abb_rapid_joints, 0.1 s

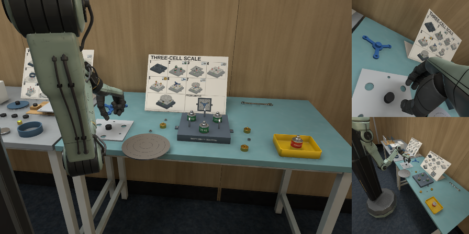R joints -75 9 116 -32 -98 41, 301 458 936, 5 1 -100, 93 37 5, 37, tips 20 28 148, 31 84 150, 8 84 150, -13 48 80. Torso joints 675. Base. Camera 19 -536 1405, 47 77 -44, 86 -52 0
MoveAbsJ [-75.4,9.3,115.8,-31.7,-97.7,41.3], vmax, fine, tool0;
g_MoveTo 36.9;
Set_thumb [19.7,27.9,148.3];
Set_index [30.7,83.7,150.0];
Set_middle [8.5,84.3,149.6];
Set_ring [-13.3,48.4,79.6];
Set_torso [674.7];
Set_base [0.0,0.0,0.0];

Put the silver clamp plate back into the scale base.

MoveAbsJ [-77.0,8.8,112.9,-31.8,-95.4,44.5], vmax, fine, tool0;
g_MoveTo 37.1;
Set_thumb [19.8,27.7,148.4];
Set_index [30.8,83.8,149.6];
Set_middle [8.7,84.3,149.8];
Set_ring [-14.1,48.4,79.8];
Set_base [-0.1,0.0,0.0];
